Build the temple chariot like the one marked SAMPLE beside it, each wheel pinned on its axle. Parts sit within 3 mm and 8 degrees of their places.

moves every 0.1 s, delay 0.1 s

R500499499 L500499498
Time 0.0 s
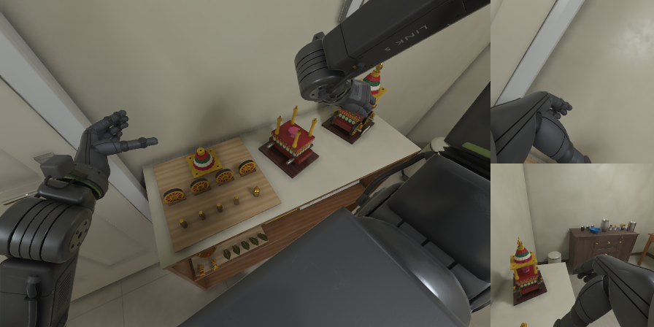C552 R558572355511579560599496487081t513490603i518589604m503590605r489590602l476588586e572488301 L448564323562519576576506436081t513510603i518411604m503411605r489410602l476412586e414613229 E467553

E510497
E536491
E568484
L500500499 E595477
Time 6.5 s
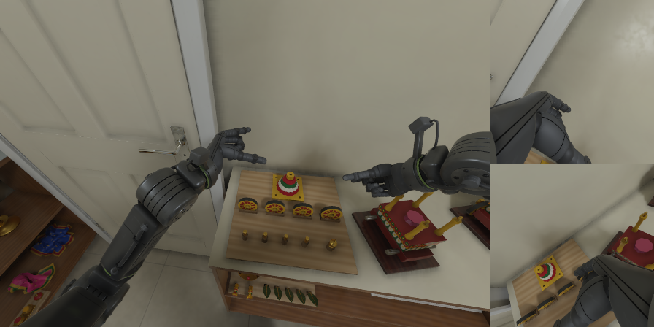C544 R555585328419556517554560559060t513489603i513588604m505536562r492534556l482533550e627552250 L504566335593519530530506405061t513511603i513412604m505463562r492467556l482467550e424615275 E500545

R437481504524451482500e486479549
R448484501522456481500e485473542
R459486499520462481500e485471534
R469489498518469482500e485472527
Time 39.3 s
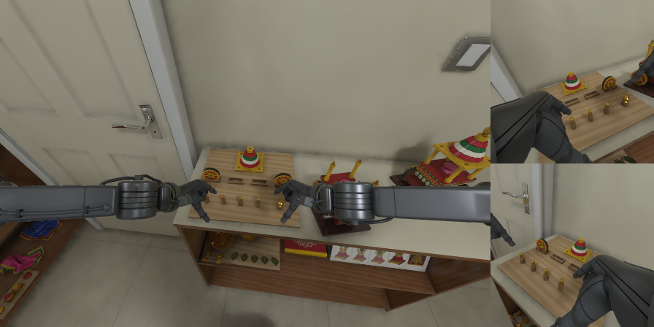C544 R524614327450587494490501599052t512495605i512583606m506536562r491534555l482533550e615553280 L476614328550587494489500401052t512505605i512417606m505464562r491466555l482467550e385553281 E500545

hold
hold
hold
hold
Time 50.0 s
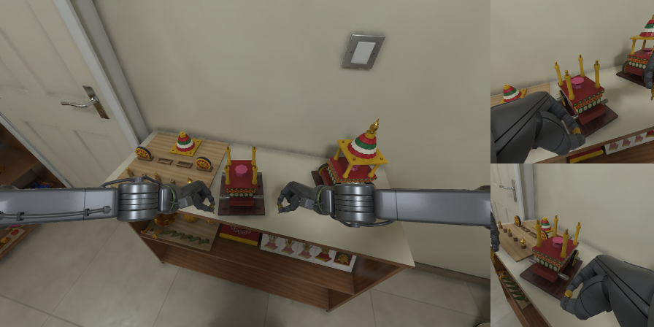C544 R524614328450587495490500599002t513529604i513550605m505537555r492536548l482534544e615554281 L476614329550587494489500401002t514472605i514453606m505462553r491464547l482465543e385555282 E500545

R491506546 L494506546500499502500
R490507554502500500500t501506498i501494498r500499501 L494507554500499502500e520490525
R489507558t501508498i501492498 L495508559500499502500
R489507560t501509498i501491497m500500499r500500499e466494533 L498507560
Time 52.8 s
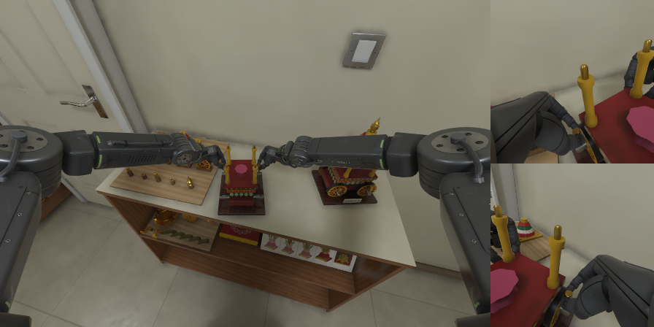C544 R513626376450586496489499599002t513529604i513549605m505538555r491535549l481534544e583554306 L480626377547588494489499401001t513471605i514453606m505462553r491464547l482465543e413553306 E500545

L501500498
hold
hold
hold
hold
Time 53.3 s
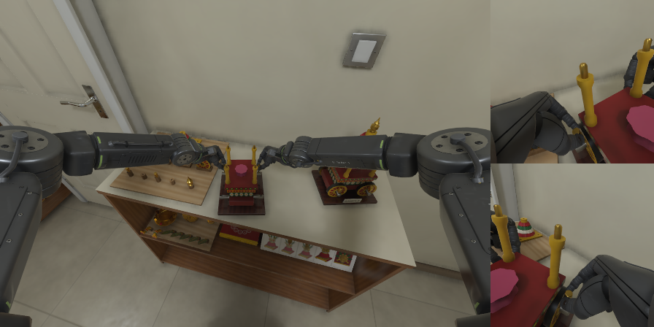C544 R513626376450586496489499599002t513529604i513549605m505538555r491535549l481534544e583554306 L480626377547588494489499401001t513471605i514453606m505462553r491464547l482465543e413553306 E500545

R499499497
hold
hold
hold
R500503497500500501500 L500502498
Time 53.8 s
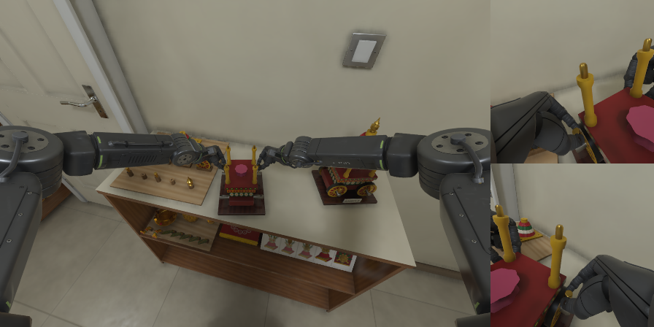C544 R512626376450586496489498599002t513529604i513549605m505538555r491535549l481534544e583554306 L480626377547588494489499401001t513471605i514453606m505462553r491464547l482465543e413553306 E500545

R500506497 L500506498
R500509498 L501509498
R500509498 L501509498
R499510497t500506498i501493498l501500501 L500507498
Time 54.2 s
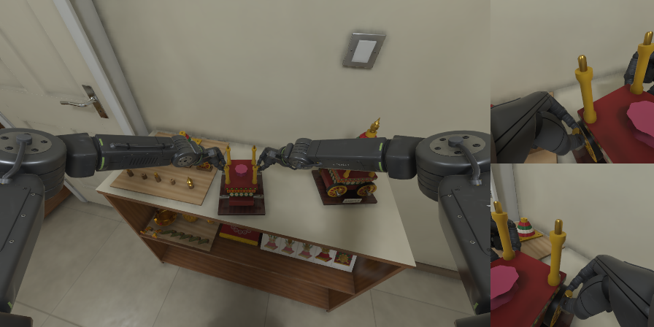C544 R513628377449586496489498599002t513529604i514550605m505538555r491535549l481534544e583556306 L480629377547588494489499401001t513471605i514453606m505462553r491464547l482465543e414555306 E500545

R499510497t500507498i501491497l501500500 L500506498e505502502
R499510497t500508498i501490497m500500499r500501499
Rt501507498i501492497l500501499
Rt501506499i501495499
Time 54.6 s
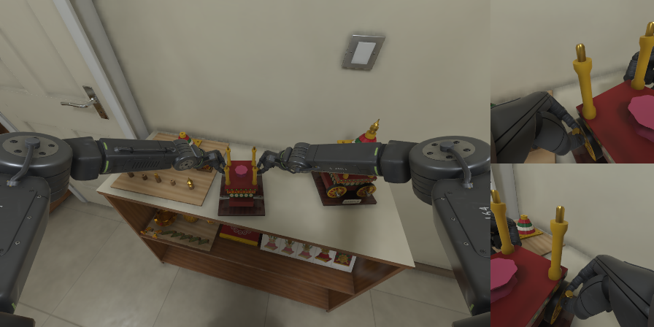C544 R512632376449586496489499599001t513529604i513549605m505538554r491536548l482535544e582559306 L481632377547588494489499401001t513471605i514453606m505462553r491464547l482465543e415556306 E500545

R500499497m500500501
Rr500500501l501499501 Lt502485495
Rt500505498i500493498
hold
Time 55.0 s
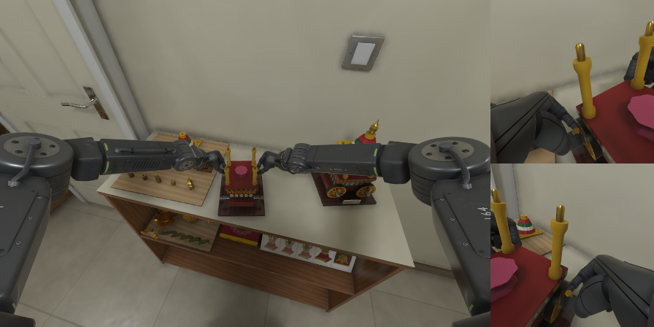C544 R512632376449586496489498599001t513530605i513550606m505538555r491536549l482534544e582559306 L480632377547588494489499401001t513471605i514453606m505462553r491464547l482465543e415556306 E500545

Rt500503499i500497499 Lt501492498i501507498
R500499498500499500500t500501500i500501500r500500499l500501499 L500500498500499500500t499500500i500501500
R500499498500498500500t500499500i500502500 L500500498500498500500t500501500i500499500
R500499499t500499500i500502500 L500500498500497501500t500502500i500499500
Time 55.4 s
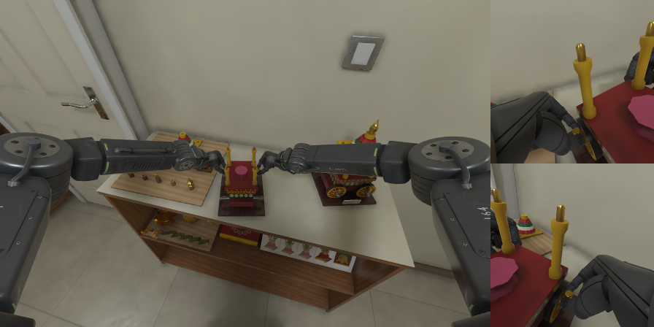C544 R512632376449586495488499599003t513528605i513551606m505538555r491536549l482535544e582558307 L480632377547588494490499401004t513473605i514451606m505462553r491464547l482465543e414556306 E500545

R500500499500498500500t500498500i500502500e497500501 Lt500502500i500498500
R499499498500498500500t500497500i500503500e499503500 L501499498500498500500t500502500i500498500
R503496497t500492500i500507500m500499502r500499502l500499502e503500498 L497496498t500507499i499491499m500500502r500501503l500501503
R510490497500501500500m500499503r500498503l500499503 L490491498500501500500m500501506
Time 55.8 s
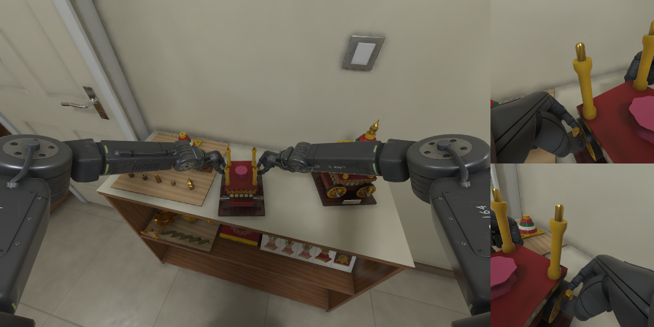C544 R513632376449586494486499599009t513524605i513555606m505537556r491535549l482535544e582558306 L480632377547588495492499400009t513476605i514448606m505462554r491464547l482465543e414557306 E500545

R516483492500502500500r500498503l501498504 L485483493500502500500t499504500m500500504r500501506l500501505e484492492
R518475484500503500500m500500505r500498503l500499503 L483476485500503500500m500500502r500501503e475492487
R516470470l500499503 L485469473m500500502e467487482
R514465457500502500500r500500502 L488466460m500500502r500500502l501500501
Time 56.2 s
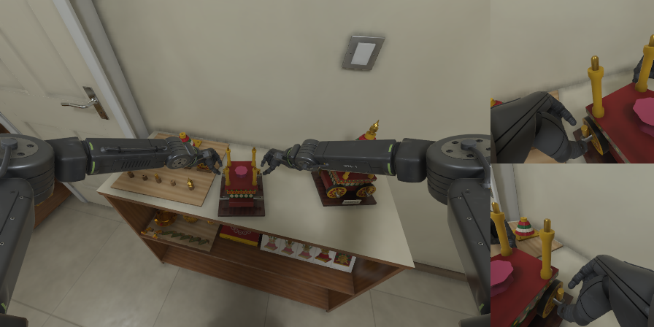C544 R518625372449586495489499599015t513520604i513559606m505536561r492533553l482533548e590555302 L475625373546588494490499400016t512480605i513441605m505463558r491466552l481467548e407554302 E500545

R514468446498502500500 L491468448498499499500m500500502l501500501
R516474438496504501500m500500501 L494473438496497498500m500500502
R519481433493504501500r500500501 L495480432495496497500r500500502l500500501
R522486430492505501500e540494460 L495485429493495497500m500500502e467499466
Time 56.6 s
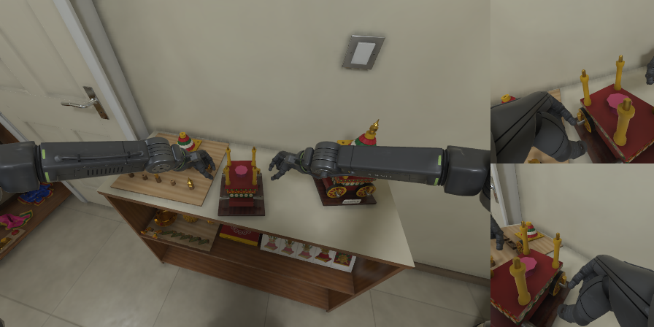C544 R523616355449586495493502600016t513520604i513559606m505537562r492533554l482533550e605553292 L472616356548588493493496400016t512480605i513441605m505463561r492466554l482467549e393551292 E500545

R522489431491505501500r500501501 L495489430493495497500e471500467
R521492434491505501500 L495491434493495497500e474500468
R518493444492504501500 L496493444494496497500m500500501
R513495457494503500500 L497495456495497498500
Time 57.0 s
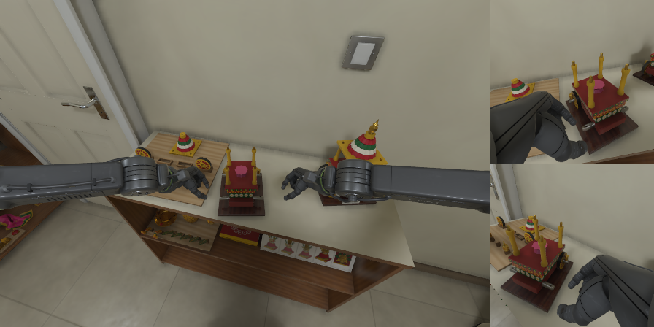C544 R530613334447584491499510599016t513520604i513559606m505537562r492534555l482533550e616552279 L471613335551585490498490401016t512480605i513441605m505463562r492466555l482467549e384551281 E500545

R508497471496502500500 L498497471496498498500
R504499484497501500500 L499498484
R502500492
hold
